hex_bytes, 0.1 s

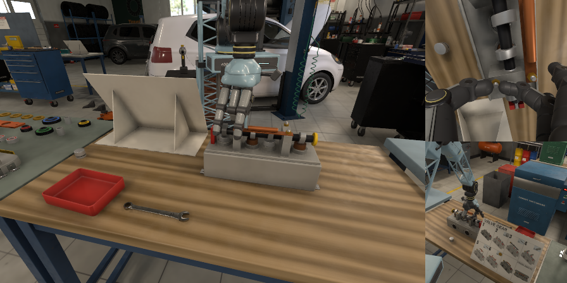R 84 235 588, 1 100 -1, -47 -1 -88, 8, tips 0 -17 158, 30 95 176, 0 14 160, -30 99 175. Base. Camera 394, 0 47 88, 100 0 0

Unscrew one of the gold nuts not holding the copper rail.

7FA7FF8017FA7F4A27EBD80080080080088D7B38008188018008677C1800800800
